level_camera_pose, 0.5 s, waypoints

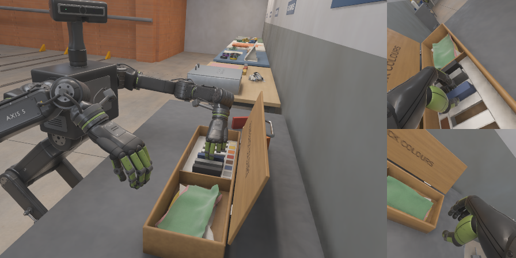R -113 348 512, 15 99 -6, 93 -16 -33, 37, tips 15 21 124, 21 73 126, 4 73 125, -13 73 121, -28 75 110. L 100 482 881, 1 100 2, 22 -2 98, 15, tips 15 -31 125, 23 -61 126, 6 -61 125, -10 -43 56, -22 -42 51. Base. Camera 1357, 3 39 92, 100 -7 0
R472587378515599494593484467037t500500500i500500500m500500500r500500500l500500500 L525621470501600502522498598015t500500500i500500500m500500500r500500500l500500500 B500500500

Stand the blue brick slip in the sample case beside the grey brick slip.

Rl501500500 L525621471501600502522498598023t500504500i499496500m500496500l501501501
